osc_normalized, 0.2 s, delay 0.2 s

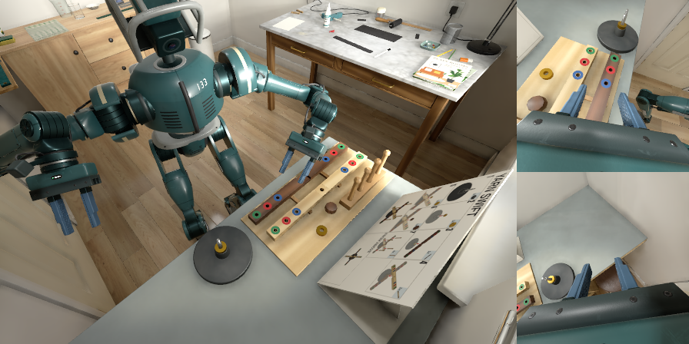R 434 -332 254, 68 -12 -72, -18 -98 -1, 43. L 446 193 106, 28 -67 -68, -92 -38 -1, 58. Base. Camera 849 -111 716, -58 27 -77, 48 88 -5

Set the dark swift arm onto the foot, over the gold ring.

[0.000, 0.000, 0.000, 0.000, 0.000, 0.000, 0.23, -0.058, 0.215, -0.060, -0.004, 0.004, -0.089, -0.05, 0.000, 0.000, 0.000]
